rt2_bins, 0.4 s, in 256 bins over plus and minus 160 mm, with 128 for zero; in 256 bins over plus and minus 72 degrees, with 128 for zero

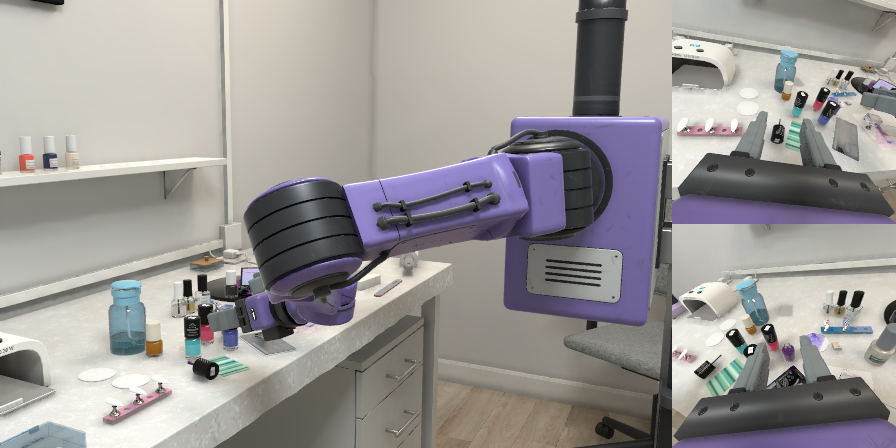R 645 -47 112, 84 39 -38, 42 -91 0, 44. L 552 171 113, 93 -17 -33, -18 -98 0, 46. Camera -66 995 423, 46 -88 -16, -89 -46 0

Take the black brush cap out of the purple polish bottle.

1 128 128 128 128 128 128 136 128 128 128 128 128 128 130
